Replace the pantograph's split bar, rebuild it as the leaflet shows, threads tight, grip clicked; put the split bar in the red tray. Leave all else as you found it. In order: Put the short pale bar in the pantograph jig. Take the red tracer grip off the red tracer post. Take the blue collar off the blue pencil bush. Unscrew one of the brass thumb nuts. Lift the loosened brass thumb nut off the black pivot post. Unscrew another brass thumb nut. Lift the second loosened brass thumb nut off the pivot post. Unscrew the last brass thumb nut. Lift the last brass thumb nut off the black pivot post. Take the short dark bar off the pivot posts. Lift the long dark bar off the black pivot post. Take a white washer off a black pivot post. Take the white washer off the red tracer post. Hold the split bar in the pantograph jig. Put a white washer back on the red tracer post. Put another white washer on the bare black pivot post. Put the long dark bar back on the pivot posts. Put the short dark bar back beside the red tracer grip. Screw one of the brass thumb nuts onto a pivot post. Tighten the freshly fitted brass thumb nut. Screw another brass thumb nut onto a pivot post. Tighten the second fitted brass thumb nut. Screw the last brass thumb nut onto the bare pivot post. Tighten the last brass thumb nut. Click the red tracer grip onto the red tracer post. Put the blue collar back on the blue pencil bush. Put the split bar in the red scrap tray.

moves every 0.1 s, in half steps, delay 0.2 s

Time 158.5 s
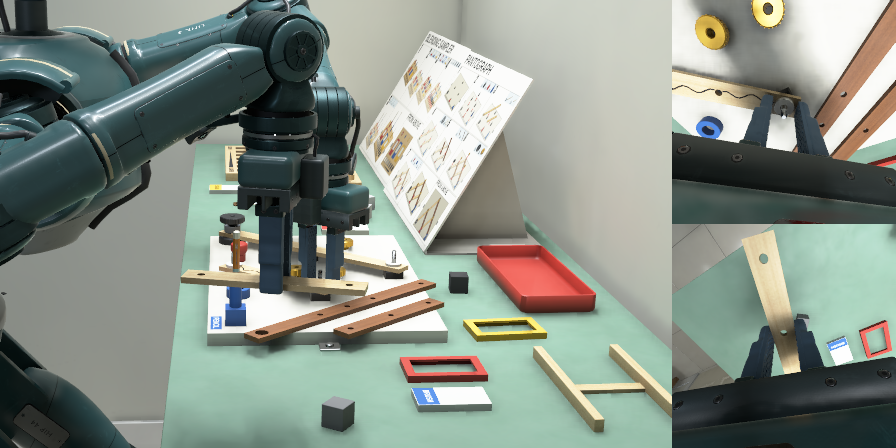C513 R485572499500600500517500599025e427546462 L495600590500600501582501443022e480522659

L500486500
L500474500
L500464500
L501462504
L513464528
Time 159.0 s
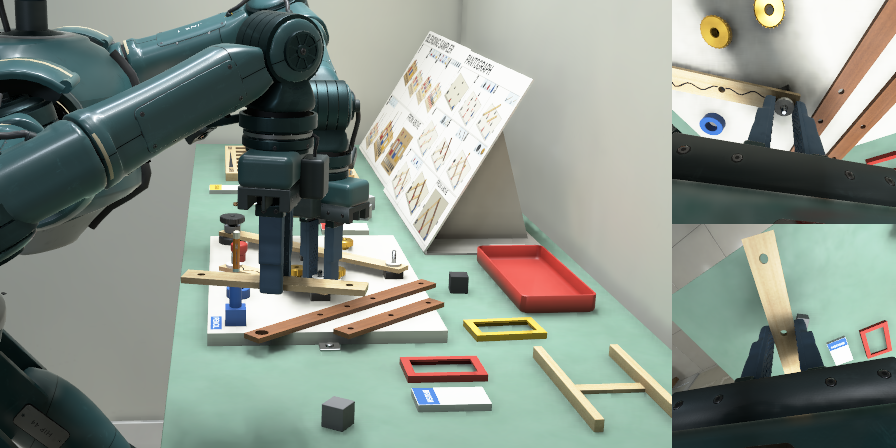C513 R485572499500600500517500599025e427546462 L495597590500600501582501443021e479521660

L530470556e486486549
L542482580e485494565
L546494594e484506574
L549502600e483512572
L549510595e484514564
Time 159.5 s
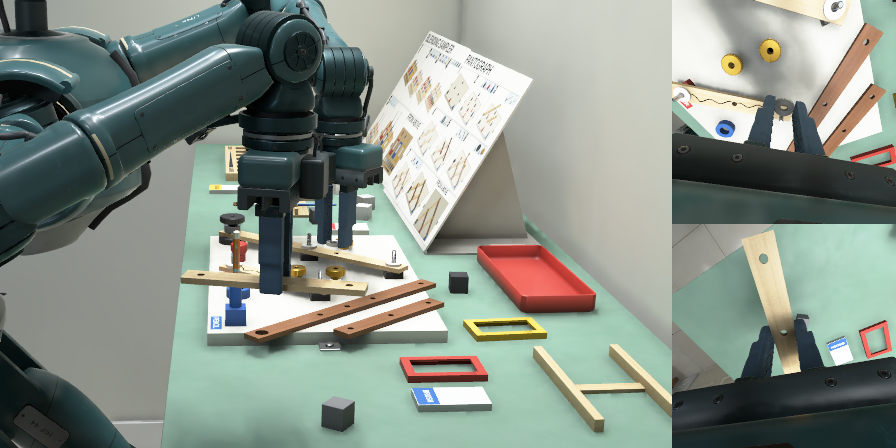C513 R485572499500600500517500599025e428547462 L501589601500600500582501443021e476518670

L535536565e494522539
L516558531e505528515
L506552510
L501534502
hold
